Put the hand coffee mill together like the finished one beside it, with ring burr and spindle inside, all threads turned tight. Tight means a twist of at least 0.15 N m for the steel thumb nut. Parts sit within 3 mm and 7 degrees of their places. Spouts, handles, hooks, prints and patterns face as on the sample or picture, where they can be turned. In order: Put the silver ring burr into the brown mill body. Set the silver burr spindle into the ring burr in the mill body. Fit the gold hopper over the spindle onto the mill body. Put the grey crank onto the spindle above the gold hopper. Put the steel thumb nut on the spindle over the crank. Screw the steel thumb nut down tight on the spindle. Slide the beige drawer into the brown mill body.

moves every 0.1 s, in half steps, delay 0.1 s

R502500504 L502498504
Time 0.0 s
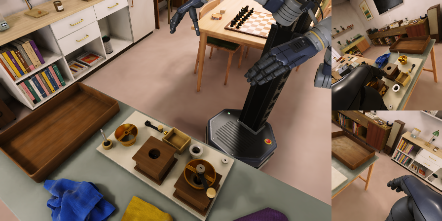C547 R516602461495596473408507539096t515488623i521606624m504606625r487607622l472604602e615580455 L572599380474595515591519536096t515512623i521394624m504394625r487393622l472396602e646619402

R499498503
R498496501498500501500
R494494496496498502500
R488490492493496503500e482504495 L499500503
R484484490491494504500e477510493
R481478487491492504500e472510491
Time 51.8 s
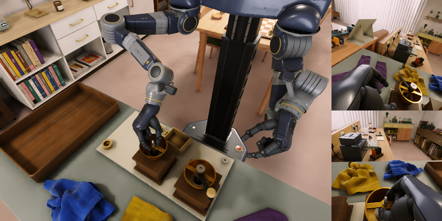C547 R484644347528585454415499447008t515531624i515563625m507545563r490542556l478542551e446589446 L553624331423564498498500600024t515480625i515426625m507457574r490460566l478460559e608663387

R499486503t500498500i500501500
R497476508t500497500i500502500
R494460516t500497500i500503500e497472517
R490454527500498500500t500497500i500504500m500500502r500499502l500499501e493464532
R482474552503490501500t501497500m500501504r500497503
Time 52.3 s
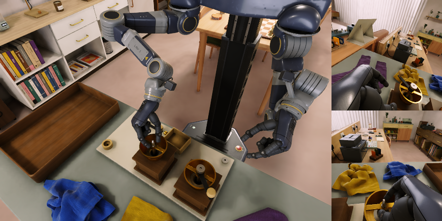C547 R483638349528585454416499447014t514527624i515566625m507545563r490542556l478542551e445583450 L553624331423564498498500600024t515480625i515426625m507457574r490460566l478460559e608663387

R476506577503482503500i500502500m500500506r500499505l501498505
R475532589503480503500i500502500m500500506r500500504l501499503e484508598
R478548590503478503500t500499500m500500503r500500503l500499502e490508602
R481556588505478502500m500498504r500500502l500499504
R482558585503478503500m500499504r500500502
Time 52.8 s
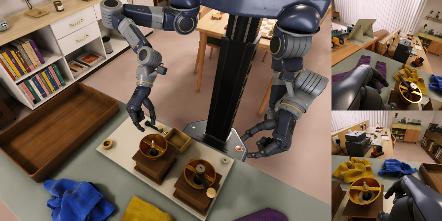C547 R477644370533587462426499433018t515525624i515570625m507545570r490540562l478540555e442584477 L553624331423564498498500600024t515480625i515426625m507457574r490460566l478460559e608663387

R481558584503478503500r500500502l501500504
R482560581503478503500r500500502e516492577
R484556574503480503500r500500502e517484560
R486550566503484503500r500500502e517488545
R489536547503488501500
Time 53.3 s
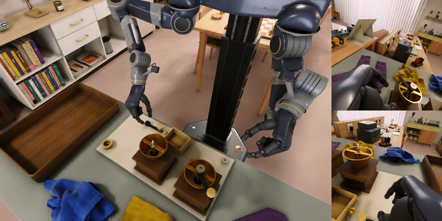C547 R473660392537589472440500420018t515524624i515570625m507544574r490540565l479539560e446584497 L553624331423564498498500600024t515480625i515426625m507457574r490460566l478460559e608663387

R494522529503492501500
R500510513
R502502504
hold
hold
hold
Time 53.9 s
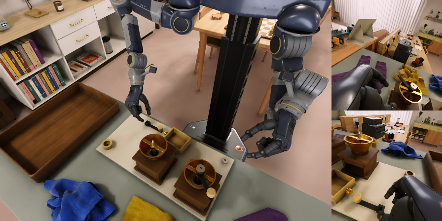C547 R471664398538589475444500417018t515524624i515570625m507544574r490540566l479539560e447583499 L553624331423564498498500600024t515480625i515426625m507457574r490460566l478460559e608663387

hold
R503500501
hold
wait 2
R504506498
R505516497498498501500
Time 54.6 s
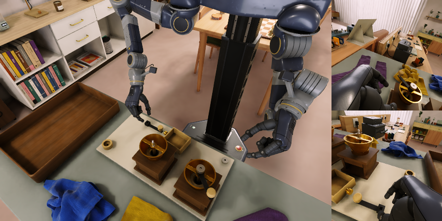C547 R472665397538589475444500417018t515524624i515570625m507544574r490540566l479539560e446584499 L553624331423564498498500600024t515480625i515426625m507457574r490460566l478460559e608663387

R507528497
R509534496
R507530497
R505522497
R504510500
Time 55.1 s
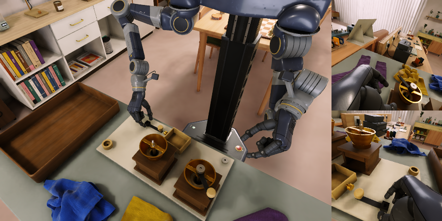C547 R473672396538589475445500417018t515524624i515570625m507544574r490540566l479539560e446594499 L553624331424564498498500600024t515480625i515426625m507457574r490460566l478460559e608663387

hold
hold
hold
Re502508504
Re507526515
Re512542521
